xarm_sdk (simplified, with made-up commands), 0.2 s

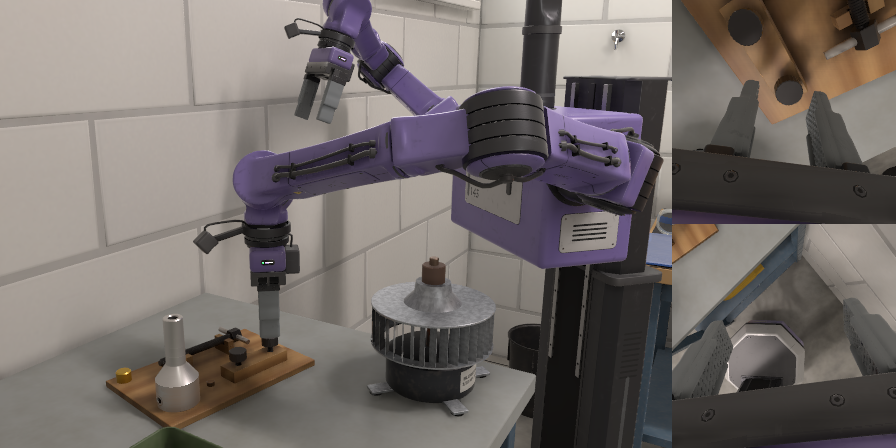R 416 -179 354, 34 7 -94, 19 -98 0, 94. L 562 137 74, 0 0 -100, -14 -99 0, 42. Camera 694 990 440, -26 -93 -24, -96 27 0
right.set_servo_cartesian([416.1, -178.8, 353.8, -180.0, -20.2, 10.8])
right.set_gripper_position(850)
left.set_servo_cartesian([562.3, 137.1, 74.1, 179.9, 0.0, -8.2])
left.set_gripper_position(377)

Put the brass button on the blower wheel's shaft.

right.set_servo_cartesian([415.9, -179.0, 353.8, -180.0, -20.2, 10.8])
left.set_servo_cartesian([562.3, 137.1, 54.4, 179.9, 0.0, -8.2])
